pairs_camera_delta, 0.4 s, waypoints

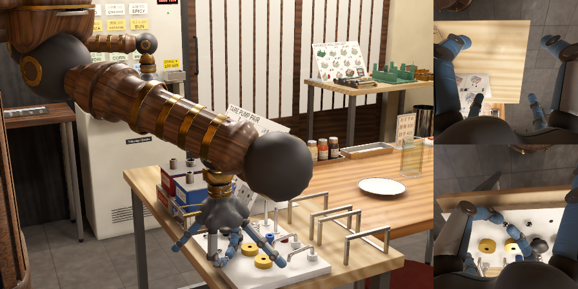R 25 293 1242, 9 96 25, 43 -27 86, 16, tips 0 -19 162, 146 0 158, 0 17 162, -146 0 158. L -246 -93 1872, 3 96 28, -93 -7 35, 176, tips 0 98 179, 97 0 179, 0 -98 179, -98 0 179. Base. Camera 639, -2 -96 -29

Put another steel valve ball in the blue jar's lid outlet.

R: position x=+0 y=+0 z=+0 rotation rx=+0.0 ry=+0.0 rz=+0.0 grip=-7 thumb thumb_x=+0 thumb_y=+5 thumb_z=+0 index index_x=+0 index_y=+0 index_z=+0 middle middle_x=+0 middle_y=-3 middle_z=+1 ring ring_x=+0 ring_y=+0 ring_z=+0 | L: position x=+0 y=+0 z=+0 grip=+1 thumb thumb_x=+0 thumb_y=+0 thumb_z=+0 index index_x=+0 index_y=+0 index_z=+0 middle middle_x=+1 middle_y=-1 middle_z=+0 ring ring_x=+0 ring_y=+1 ring_z=+0 | base forward=+0 left=+0 turn_left=+0.0
